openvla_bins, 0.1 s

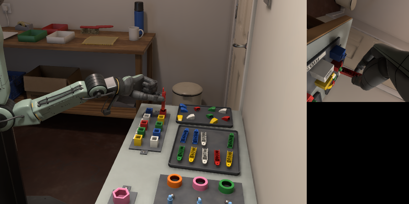R 29 -20 1279, 95 31 -3, 17 -41 90, 3, tips 19 41 148, 22 71 150, 8 54 76, -14 52 68. Base. Camera 617, 1 -91 -42

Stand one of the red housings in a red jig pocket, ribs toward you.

128 128 128 128 128 128 0 129 126 129 128 131 129 128 128 128 128 128 128 128 128 128
